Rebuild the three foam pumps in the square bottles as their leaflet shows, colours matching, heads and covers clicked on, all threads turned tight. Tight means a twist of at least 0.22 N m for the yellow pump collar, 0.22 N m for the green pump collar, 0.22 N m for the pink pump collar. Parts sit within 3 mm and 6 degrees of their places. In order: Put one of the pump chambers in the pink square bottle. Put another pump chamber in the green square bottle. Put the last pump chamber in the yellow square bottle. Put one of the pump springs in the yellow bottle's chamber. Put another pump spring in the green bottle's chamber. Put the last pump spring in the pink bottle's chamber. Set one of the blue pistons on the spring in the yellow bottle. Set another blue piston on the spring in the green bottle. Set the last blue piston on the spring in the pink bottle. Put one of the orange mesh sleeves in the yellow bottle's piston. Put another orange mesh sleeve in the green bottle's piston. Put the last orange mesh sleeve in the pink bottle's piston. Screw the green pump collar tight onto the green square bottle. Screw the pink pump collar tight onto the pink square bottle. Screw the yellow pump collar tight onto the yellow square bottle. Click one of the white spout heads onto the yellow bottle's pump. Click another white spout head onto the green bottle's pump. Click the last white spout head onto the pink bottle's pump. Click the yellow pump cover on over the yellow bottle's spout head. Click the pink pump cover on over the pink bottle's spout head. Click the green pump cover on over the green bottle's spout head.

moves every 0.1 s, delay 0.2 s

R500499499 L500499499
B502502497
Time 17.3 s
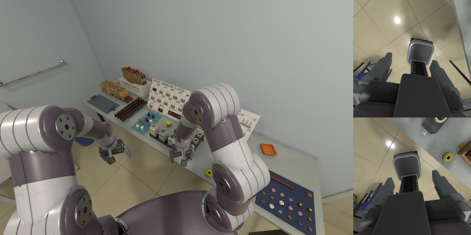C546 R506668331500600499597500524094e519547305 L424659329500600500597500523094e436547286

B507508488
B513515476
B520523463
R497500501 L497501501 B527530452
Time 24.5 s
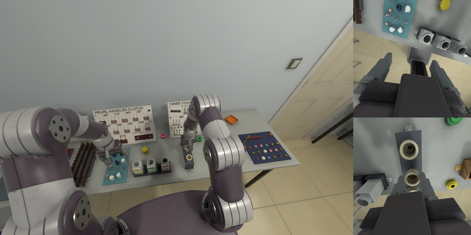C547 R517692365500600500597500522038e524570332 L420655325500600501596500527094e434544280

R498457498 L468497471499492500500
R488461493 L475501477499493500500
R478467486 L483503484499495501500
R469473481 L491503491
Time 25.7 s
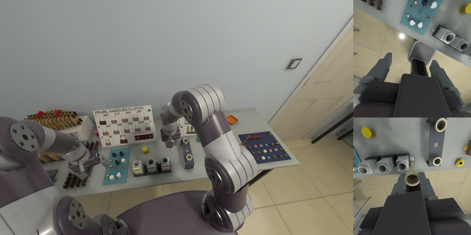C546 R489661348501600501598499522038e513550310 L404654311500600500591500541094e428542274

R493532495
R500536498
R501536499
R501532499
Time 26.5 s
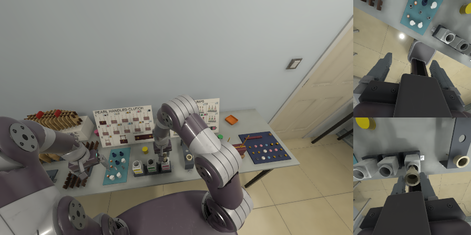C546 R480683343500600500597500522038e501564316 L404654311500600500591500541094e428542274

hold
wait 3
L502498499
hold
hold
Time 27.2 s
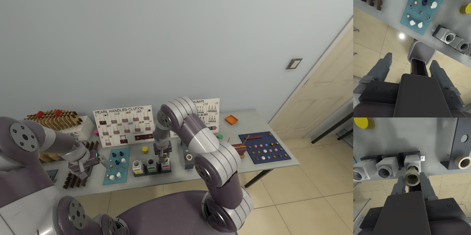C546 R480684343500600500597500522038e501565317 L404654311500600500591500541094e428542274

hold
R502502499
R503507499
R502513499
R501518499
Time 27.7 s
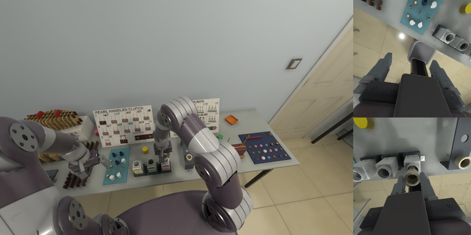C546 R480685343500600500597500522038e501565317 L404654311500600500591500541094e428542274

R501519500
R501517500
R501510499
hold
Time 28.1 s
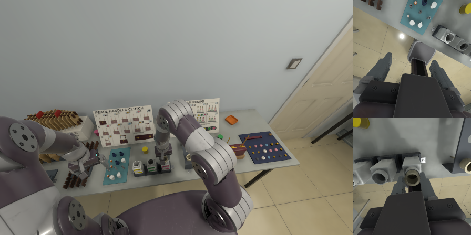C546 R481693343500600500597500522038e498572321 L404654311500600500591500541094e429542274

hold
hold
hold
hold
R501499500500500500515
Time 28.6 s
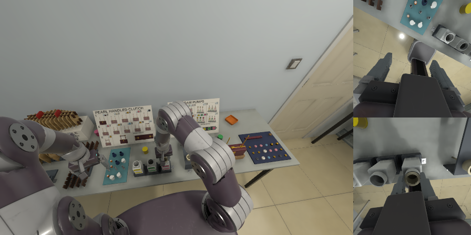C546 R481694343500600500597500522038e498573321 L404654311500600500591500541094e428542274

hold
hold
hold
R501500499
hold
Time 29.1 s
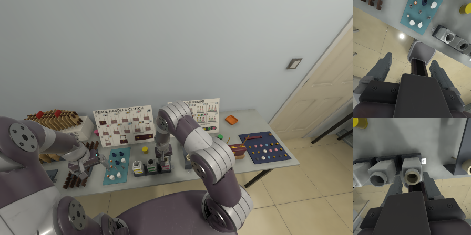C546 R481694343500600500597500522053e498573321 L404654311500600500591500541094e428542274

hold
R501499499
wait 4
R502499499
hold
hold
hold
R501495499
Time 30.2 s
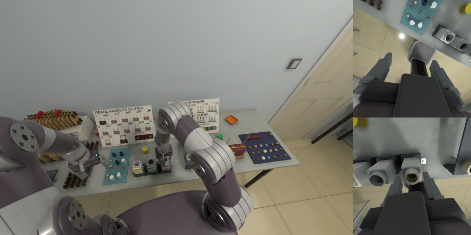C546 R481694343500600500597500522053e498573321 L404654311500600500591500541094e428542274

R502490501
R510483510
R519480520
R528484529
R532492534
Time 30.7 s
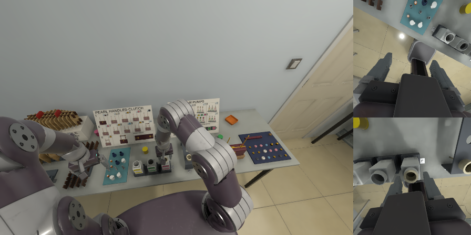C546 R484690346500600500597500522053e503569321 L404654311500600500591500541094e429542274

R534498536
R534500536
R534502536
R534504535
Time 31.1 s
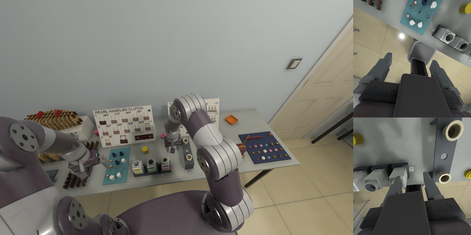C546 R496687360499600500597501522053e513570329 L404654311500600500591500541094e428542274

R534507535
R532509533
R525511526
R517511517
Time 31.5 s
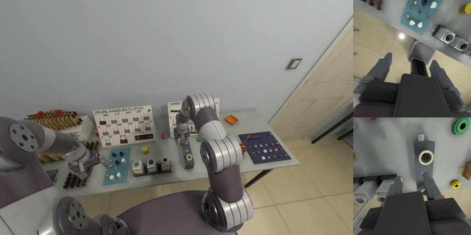C546 R508688373499600499597501522053e520574335 L404654311500600500591500541094e428542274

R508507508
hold
hold
hold
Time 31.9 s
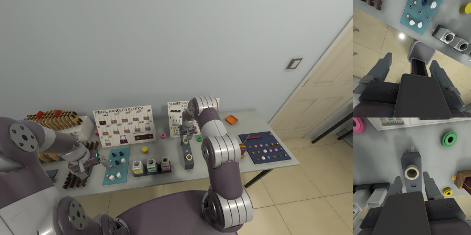C547 R515693381500600499597501522053e524580339 L404654311500600500591500541094e428542273

hold
hold
R501512500
R500522499
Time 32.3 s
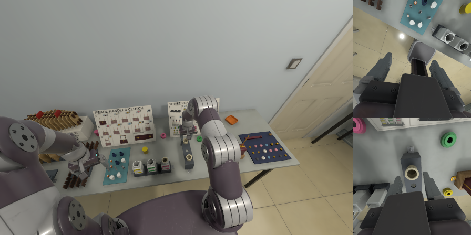C546 R516693381500600500597500522053e524580339 L404654311500600500591500541094e428542274

R500518499
hold
hold
hold
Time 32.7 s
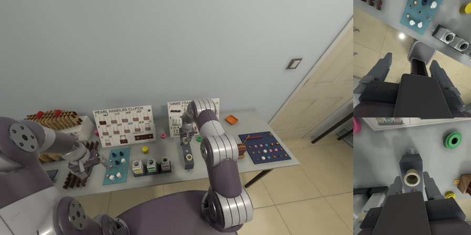C547 R515699381500600500597500522053e524585341 L404654311500600500591500541094e428542273

R501499498
R501499499500500500482
hold
hold
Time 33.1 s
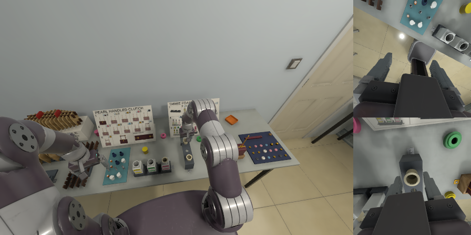C546 R516699381500600500597500522038e524585341 L404654311500600500591500541094e428542274

hold
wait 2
R500487499 L492495491500498500500
R500474499500500500506 L483492483500496500500
R500462499 L474494475500493500500
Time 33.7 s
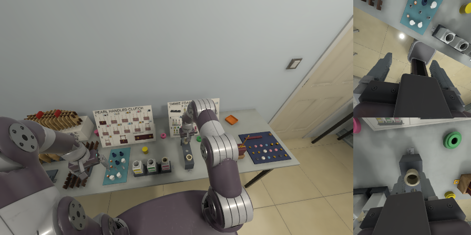C547 R516698381500600500598500522038e524584340 L403653309500600500591500542094e428542272

R500458498 L470500472500492500500
R500456499 L473504475500493500500
R498456498 L481506482500496501500
R489459491 L491504491499498501500
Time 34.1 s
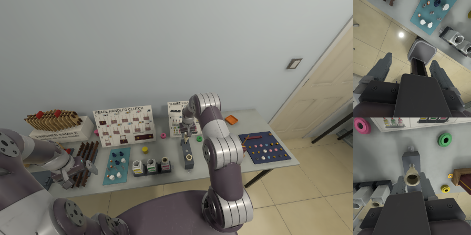C546 R516681381500600501597500522038e525572335 L391653300501600501586499550094e423542269

R478463484
R468469476
R461476471
R458482469
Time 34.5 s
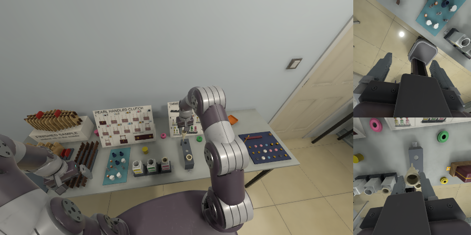C546 R507666375500600501598500522038e521561326 L389654297500600500585500552094e422542268

R458486470
R457488469
R457490468
R457493468
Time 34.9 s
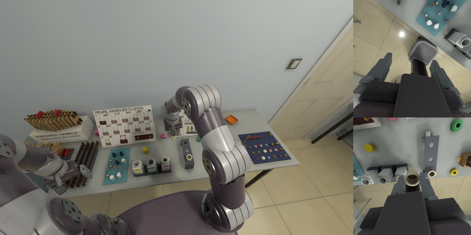C546 R492660365501600501598499522038e515556319 L389654298500600500585500552094e422542269

R457495468
R457499468
R458504469
R462513471
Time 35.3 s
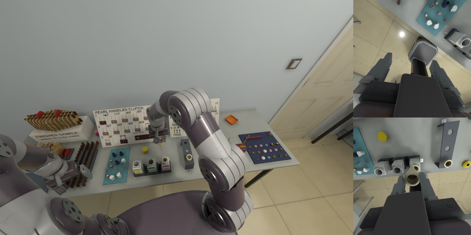C546 R471657350501600501598499522038e505554310 L389654298500600500585500552094e422543269

R468522476
R482530486
R494535494
R500537499
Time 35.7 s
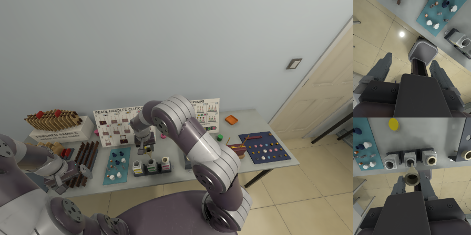C546 R459666341501600500598499522038e496560308 L389654298500600500585500552094e422543269

R501536500
R501531499
R501524499
R501514499
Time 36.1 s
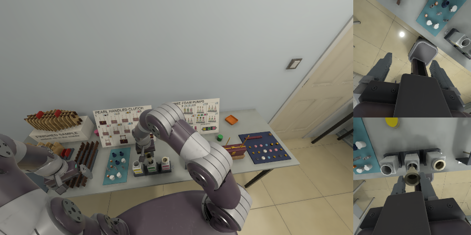C546 R458679340501600500597499522038e491567311 L389654298500600500585500552094e422542269

R501505499 L501499499
hold
hold
R502502499
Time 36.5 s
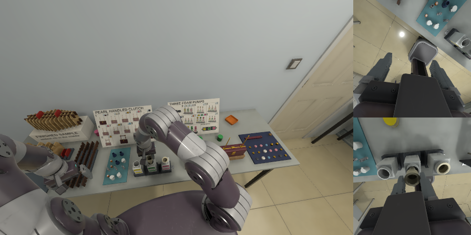C546 R458685340500600500597500522038e489571313 L389654298500600500585500552094e422543269

R503507498
R503513499
R502517499
R501519499
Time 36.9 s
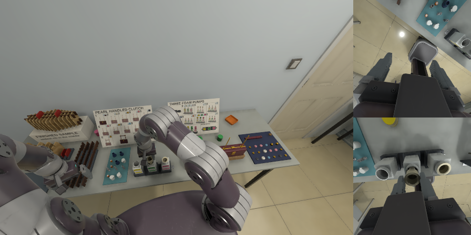C546 R459687340500600500597500522038e489572313 L389654298500600500585500552094e422543269

R501517499
R501510499
hold
hold
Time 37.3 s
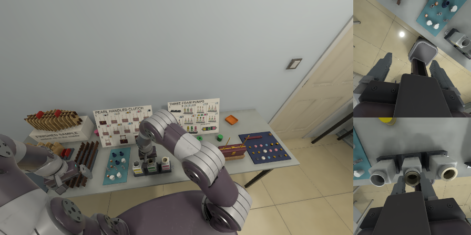C546 R459695340500600500597500522038e487578315 L389654298500600500585500552094e422543269

hold
R502499500500500500515
hold
hold
hold
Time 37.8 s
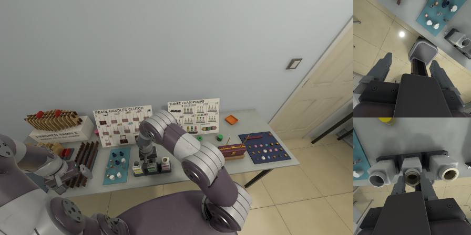C546 R459695340500600500597500522053e487578316 L389654298500600500585500552094e422543269

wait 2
R501494499 L512492503500502500496
R503488500 L524486508500504500500
R516478504500502500500 L537489513501506500500
R531472510500504500500 L546497517501507500500
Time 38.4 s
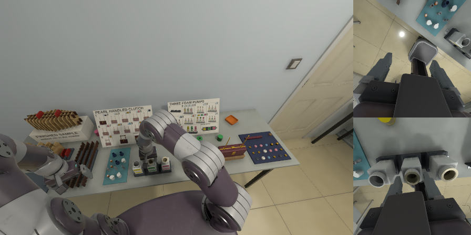C546 R459693340500600500597500522053e488576315 L392652299500600500586500550094e427541268

R543472513500505500500 L552503519500508500496
R549476514500505500500 L552506519500508499500
R552479514500506500500e532476507 L551509519500508499496e508502506
R554481512500506499500 L550511518501508499500e514505514
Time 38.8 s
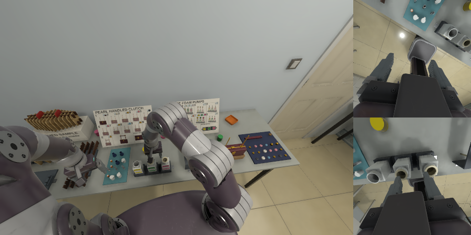C546 R469684344500600500598500518053e496568316 L408651305499600500590501543086e433540269

R555483509500506499500 L550511518501508499496e515505517
R555484507500506499500 L550511518501508499500e516507519
R556484505500507499500 L550513518501508499496e518509521
R557484503500507499500 L550514518501508498500e519511523
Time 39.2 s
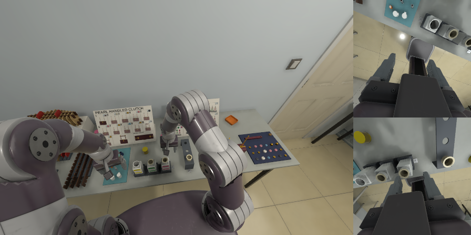C546 R494676349499600500600501508053e514557318 L431657314499600500595501531078e441543276

R556485500500507498500 L549514518500508498496e521512523
R557486497499507498500 L549515518500508499500e524514523
R556486494499507499500 L548515518501508499496e525515522
R556487492500507499500 L548515518501508498500e526516521
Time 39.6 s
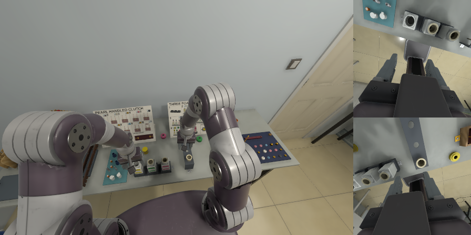C546 R514670351499600500600501500053e524553316 L449662321499600499598501521070e447546284

R556487489500507498500 L549516518501508498496e527519520
R555487486500507498500 L548517518501508499500e529521519
R553488482500507499500 L547517518501508499496e529522518
R553488479500507499500 L547517518500508499500e529524517
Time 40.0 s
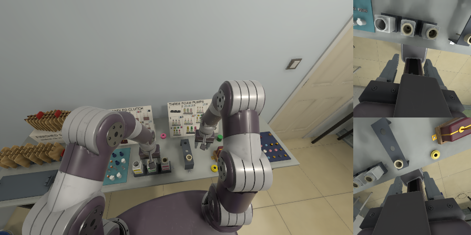C546 R537665348499600500599501489053e538548311 L469669329499600500600501509062e459553293

R552488477499507498500 L547518518500507499496e529526515
R551489474499507498500 L547519517501507498500e529528514
R549490471499507498500 L547520517501508498500e528530513
R547490468499507499500 L546520518501508499500e528533512
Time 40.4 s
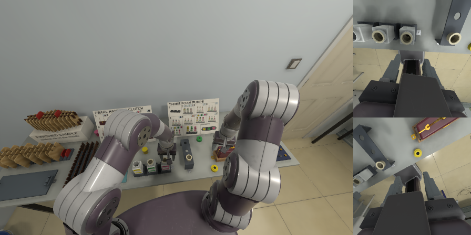C546 R559660340499600501598501479053e548544303 L489676337499600499600501498054e471563300

R546491466499507499500 L545522517501508499500e528536511
R546492464499507499500 L543522516501507499500e525536509
R544493463499506498500 L533521512501505499500e520533508
R542493461499506498500 L522518508501504499500
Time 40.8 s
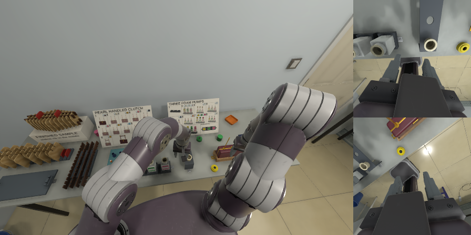C546 R582655326499600501595502468053e557541293 L511686346499600500599501486054e485581306

R539495459499507499500 L511510504
R537497458499506499500
R530501464499505499500
R521504474
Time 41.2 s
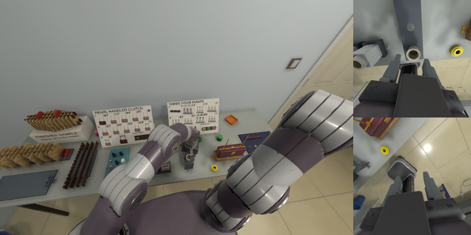C546 R599653310499600501591502460053e563541285 L519692349499600500598501481054e489588308

R511503486498502499500
R503501495
hold
R499499499500500499500
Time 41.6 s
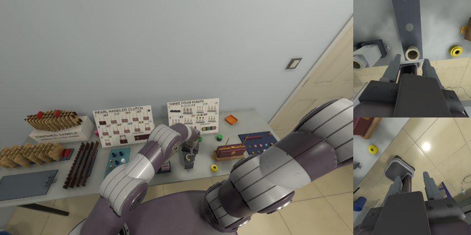C546 R607654302499600501590501456053e567543284 L519692349500600500598500481054e488587308

hold
hold
hold
hold
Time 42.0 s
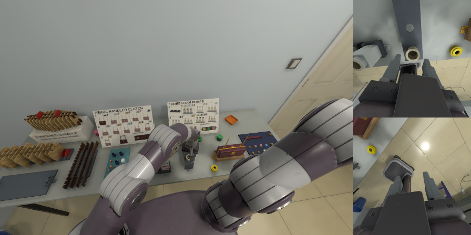C546 R607654301500600500590500456053e567543284 L519692349500600500598500481054e489587308

hold
R498499499 L498499500
hold
L498499499
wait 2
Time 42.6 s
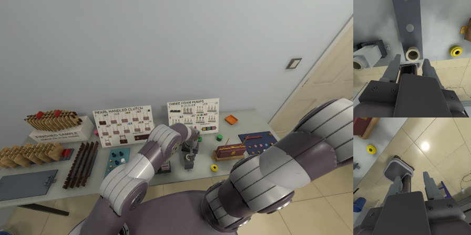C546 R607654301500600500590500456053e567542284 L519692349500600500598500481054e488587308

L501507501
L502514502
L501515501
L500512500500500499500
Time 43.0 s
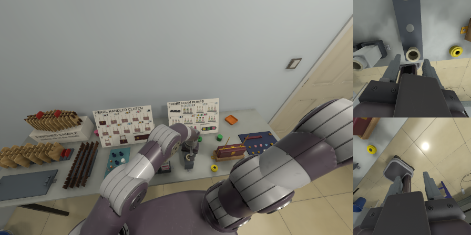C546 R607654301500600500590500456053e567542284 L519694350500600500598500481054e489590309

L500507499
hold
R499499499
hold
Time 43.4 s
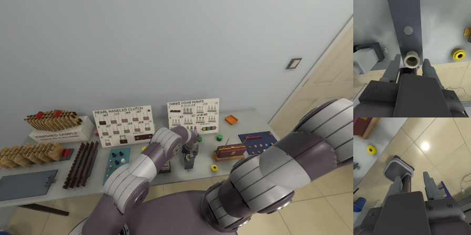C546 R607654301500600500590500456053e567542284 L520699350500600500598500481054e489593309

L499499499500500500481
hold
hold
hold
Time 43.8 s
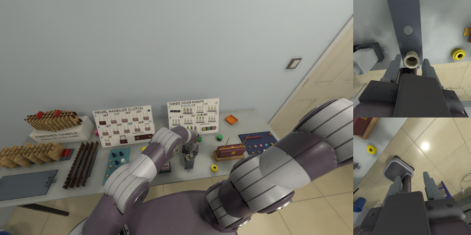C546 R607654301500600500590500456053e567542284 L520699350500600500598500481037e489593309

hold
L499499499500500500497
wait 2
L499487499500500500496
L499474499
R499499499 L499463499
L499458499
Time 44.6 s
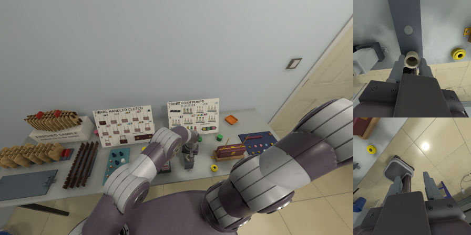C546 R607654301500600500590500456053e567542284 L519695350500600500598500481038e488589308

L499456499
L497457499
L485457497
L471459495
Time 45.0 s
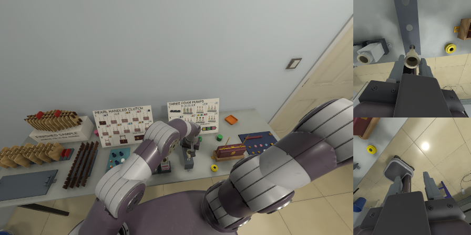C546 R607654301500600500590500456053e567543284 L519678350500600500598500481038e486577305

L458466493
L450475491
L447481490
L445484490
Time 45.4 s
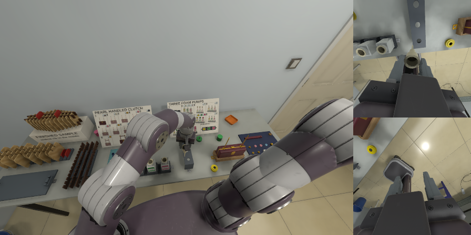C546 R607654301500600500590500456053e567543284 L509664348501600501598499481038e478565301

L444487491
L443489491
L443492490
L443494490
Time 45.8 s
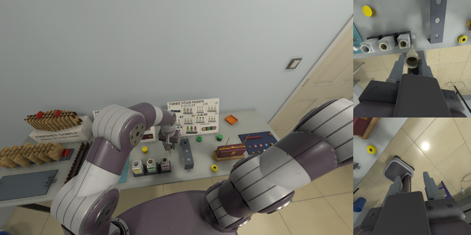C546 R607654301500600500590500456053e567543284 L484657345501600500598499481038e462553295

L442496490
L443498490
L444503490500500501500
L445508491
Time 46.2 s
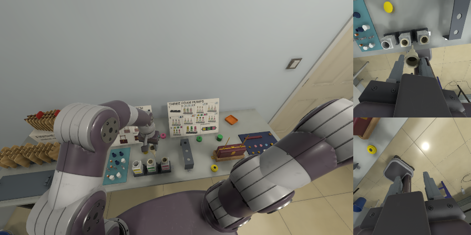C546 R607654301500600500590500456053e567543284 L460654341501600500598499481038e450549291

L450518492
L458527493
L475534495
L490536498
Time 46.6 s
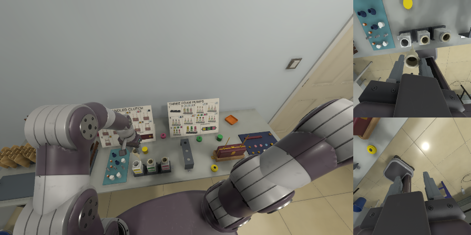C546 R607654302500600500590500456053e567543284 L439660338501600500598499481038e441551293

L498537499
L500536499
L500531499
L499524498
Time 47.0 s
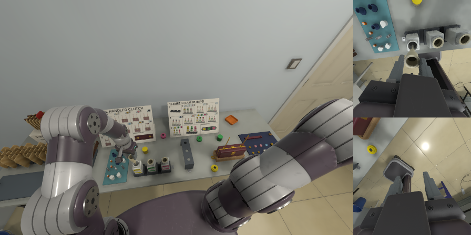C546 R607654301500600500590500456053e567543284 L435675337500600499598500481038e439560302

L499514498
hold
hold
hold
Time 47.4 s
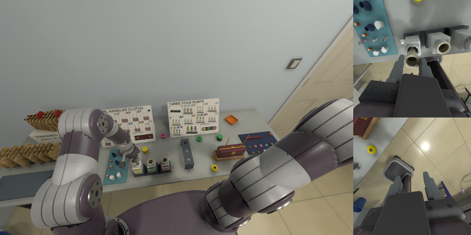C546 R607654301500600500590500456053e568543284 L435684337500600500598500481038e438565305

L500502497
L500506496
L500512496
L500517498
